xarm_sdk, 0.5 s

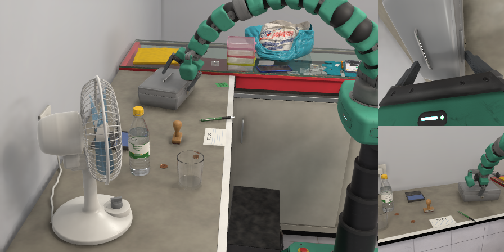R 771 -138 89, 48 -10 -87, -85 20 -49, 110. Camera 553 1783 841, 8 -89 -44, -100 -10 2
arm.set_servo_cartesian([771.3, -137.6, 89.5, -150.8, 0.4, -102.7])
arm.set_gripper_position(850)

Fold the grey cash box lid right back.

arm.set_servo_cartesian([778.4, -139.8, 112.0, -149.1, 0.2, -102.8])
